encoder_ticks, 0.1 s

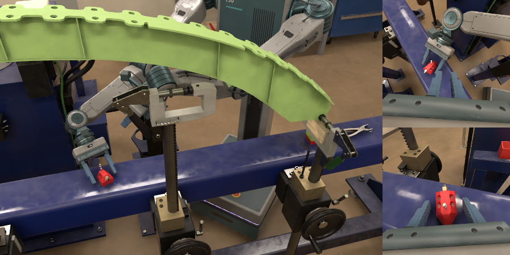R joints 63 7 20 60 -72 93, 868 -181 18, 33 76 -56, 92 -40 0, 65. L joints 67 -22 50 21 -97 -58, 777 -123 214, 14 -57 -81, -99 -14 -7, 17. Torso joints 779. Camera 1435 499 936, -66 -39 -65, -51 86 0
2767,2133,2270,2731,1225,3108,65,2806,1799,2619,2288,946,1388,17,779

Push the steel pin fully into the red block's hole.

2761,2136,2290,2730,1216,3119,65,2805,1799,2620,2288,946,1388,17,779
